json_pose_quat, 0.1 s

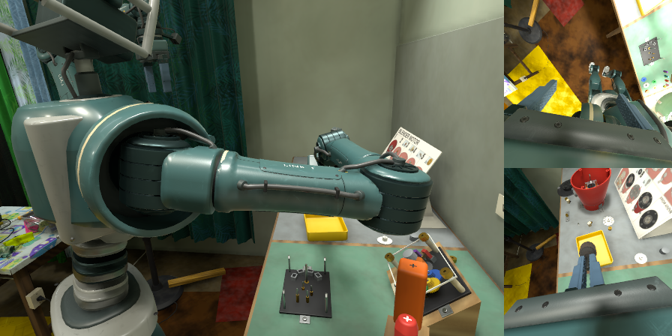R 576 -77 226, 51 52 -69, 70 -71 -2, 8. L 247 252 523, 0 0 -100, 0 -100 0, 110. Base. Camera -67 -610 541, 55 77 -30, 80 -60 -8
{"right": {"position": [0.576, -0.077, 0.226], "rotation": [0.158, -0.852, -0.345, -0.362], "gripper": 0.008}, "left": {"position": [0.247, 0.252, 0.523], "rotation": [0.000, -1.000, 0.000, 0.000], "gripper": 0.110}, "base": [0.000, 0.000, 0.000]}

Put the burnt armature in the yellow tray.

{"right": {"position": [0.603, -0.046, 0.194], "rotation": [0.172, -0.835, -0.348, -0.391], "gripper": 0.000}}
